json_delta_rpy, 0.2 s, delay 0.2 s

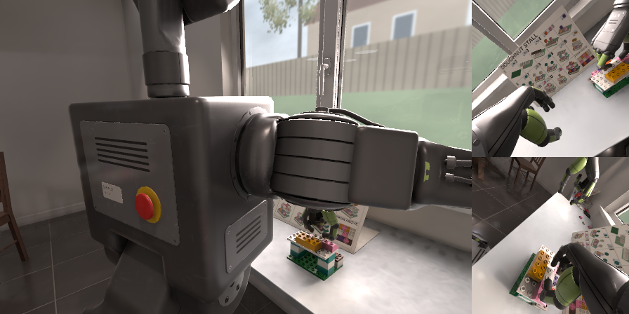R 399 -133 856, 0 0 -100, 31 95 0, 15, tips 18 26 106, 18 68 108, 6 43 73, -10 40 63, -21 38 57. L 405 104 947, 0 0 -100, -94 34 0, 40, tips 15 -19 125, 24 -74 126, 6 -74 125, -10 -40 66, -21 -39 59. Base. Camera -236 -300 1234, 80 56 -22, 56 -82 -3

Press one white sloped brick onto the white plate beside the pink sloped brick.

{"right": {"position": {"x": 0.6, "y": -1.1, "z": 0.0}, "rotation": {"roll": 0.2, "pitch": -0.5, "yaw": 0.3}, "grip": 0.07, "index": {"index_x": 1.0, "index_y": -3.4, "index_z": 0.1}}}
